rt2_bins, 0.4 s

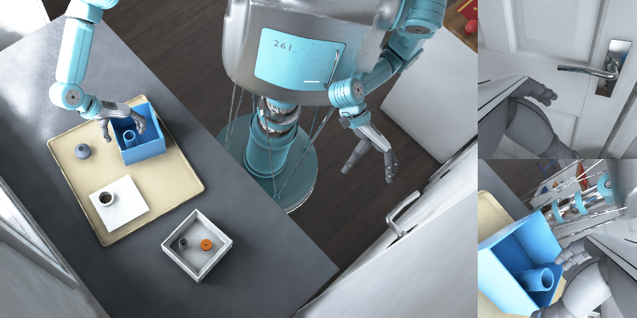R 279 -432 136, 29 20 -93, -56 83 0, 77, tips 15 1 124, 21 93 125, 4 93 125. L 308 243 259, 69 0 -72, 1 -100 0, 96, tips 15 12 123, 21 -106 124, 4 -106 125. Base. Camera 866 -72 1460, -40 -2 -92, -19 98 7

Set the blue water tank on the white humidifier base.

0 128 128 104 128 128 126 101 128 133 128 128 122 128 128 123 128 128 128 128 128 128 128 0 128 128 128 128 128 128 128 128 128 128 128 128
